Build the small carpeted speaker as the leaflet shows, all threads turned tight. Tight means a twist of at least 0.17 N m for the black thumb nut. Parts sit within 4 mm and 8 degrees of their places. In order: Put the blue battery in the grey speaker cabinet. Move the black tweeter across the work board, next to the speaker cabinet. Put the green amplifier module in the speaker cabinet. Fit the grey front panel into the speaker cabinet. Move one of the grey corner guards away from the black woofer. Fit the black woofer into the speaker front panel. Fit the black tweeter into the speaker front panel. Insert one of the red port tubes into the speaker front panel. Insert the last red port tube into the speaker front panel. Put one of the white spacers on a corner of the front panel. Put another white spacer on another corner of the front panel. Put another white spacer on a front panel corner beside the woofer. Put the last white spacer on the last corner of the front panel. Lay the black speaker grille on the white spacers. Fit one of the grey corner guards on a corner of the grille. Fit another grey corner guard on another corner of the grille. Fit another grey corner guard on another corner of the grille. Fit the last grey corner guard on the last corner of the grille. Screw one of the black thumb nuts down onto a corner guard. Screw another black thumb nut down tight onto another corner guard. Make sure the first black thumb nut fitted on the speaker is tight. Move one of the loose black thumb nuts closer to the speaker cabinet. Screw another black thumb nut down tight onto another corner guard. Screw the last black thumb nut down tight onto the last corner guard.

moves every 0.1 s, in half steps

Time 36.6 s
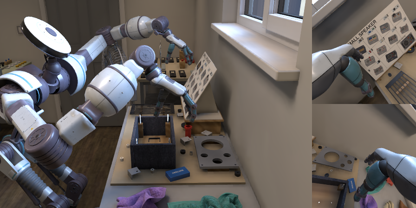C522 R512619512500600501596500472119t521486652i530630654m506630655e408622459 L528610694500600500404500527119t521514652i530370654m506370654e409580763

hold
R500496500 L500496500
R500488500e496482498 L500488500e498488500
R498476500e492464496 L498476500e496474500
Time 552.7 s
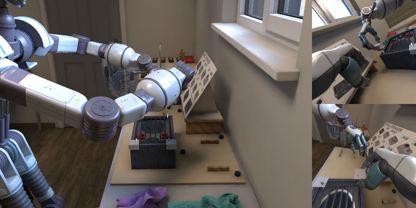C522 R513638588472594519534492594035t522530653i533588655m509583654e450602466 L508642634532588465442547566058t522482653i534403655m509403655e376584710

R514562503500492500500
R508532500
R502512499500498498500
hold
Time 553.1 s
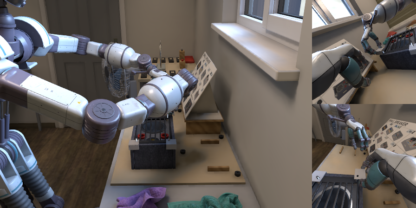C522 R515644588472594518531491595035t522530653i533588655m509583654e450606469 L508642634532588465442547566058t522482653i534403655m509403655e376584710

R500502500
hold
hold
R499508498500498506500
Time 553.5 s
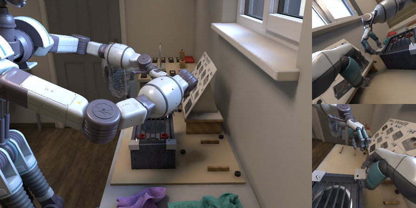C522 R515645588471594518531491595035t522530653i533588655m509583654e450606470 L508642634532588465442547566058t522482653i534403655m509403655e376584710

R499514496503498511500
R499514498504498509500
R500510498
R501504502
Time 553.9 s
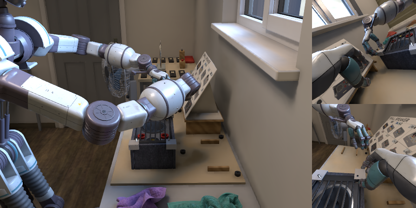C522 R515647587466592519530491595035t522530653i533588655m509583654e449608471 L508642634532588465442547566058t522482653i534403655m509403655e376584710

R501504502
R500504502498500500500
R500504500
R500504500
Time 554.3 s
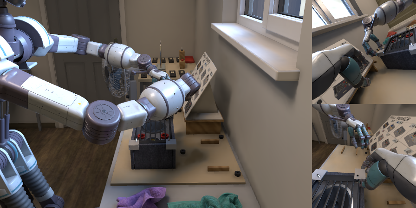C522 R515648587466592518530492595035t522530653i533587655m509583654e449608472 L508642634532588465442547566058t522482653i534403655m509403655e376584710

R500504500
hold
hold
R500498500500500494500
R498496500499500487500
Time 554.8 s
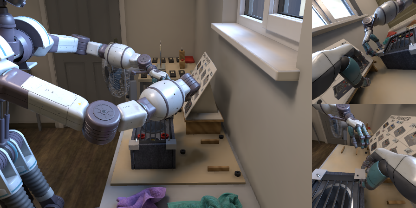C522 R515648587468593518530492595035t522530653i533587655m509583654e449608472 L508642634532588465442547566058t522482653i534403655m509403655e376584710

R498496500499500489500
R498500500t500506499i500493499
R500504500
hold
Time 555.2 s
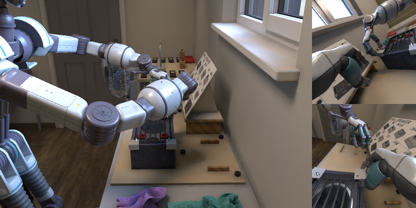C522 R514648587472594518529491595035t521530653i534587655m509583654e449608470 L508642634532588465442547566058t522482653i534403655m509403655e376584710

R500502500
R500502500
Rt501505499m500501500
hold
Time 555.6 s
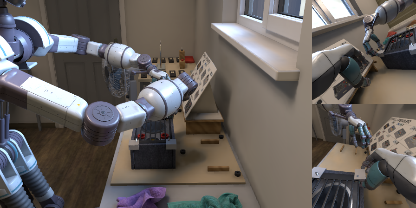C522 R515648587472594518529491595035t521530653i534587655m509583654e449608470 L508642634532588465442547566058t522482653i534403655m509403655e376584710

Rt501504500i499494499
Rt502505499
Rt502507499i499492498m500499500
R500502500500504506500i499493498
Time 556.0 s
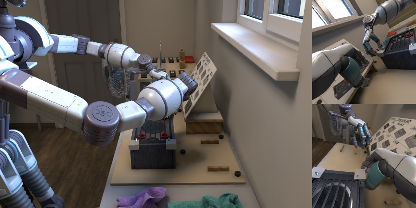C522 R515648587472594518530491595035t521530653i534587655m509583654e449608470 L508642634532588465442547566058t522482653i534403655m509403655e376584710

R502504500499508512500
R502506500495508513500
R501506502489504512500
R501506502487500509500t503507499i499492499m500499500
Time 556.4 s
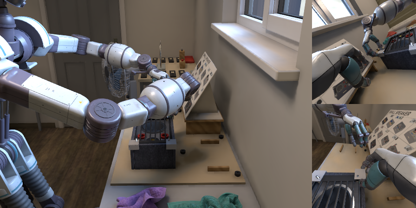C522 R515649587464592514534499594034t521531653i534587655m509583654e450607473 L508642634532588465442547566058t522482653i534403655m509403655e376584710

R501506502490500506500t503507499i499491498
R500504502493500502500
Ri498492498
Rt503506499m500501500
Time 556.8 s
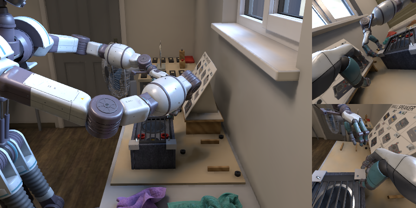C522 R515649587462592510534504594034t521530653i534587655m509582654e451604476 L508642634532588465442547566058t522482653i534403655m509403655e376584710

Ri499493499
Rt502504500i499495499
Rt500502500i500498500m500499500
Rt499500500i500500499m500499500
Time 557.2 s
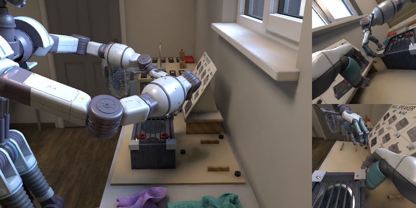C522 R515649587462592510534504594035t521530653i534588655m509582654e451604476 L508642634532588465442547566058t522482653i534403655m509403655e376584710

Rt500499500i500501500m500501500
hold
Rt500498500i500501500m500502500
Rt500496500i500503500m500503500
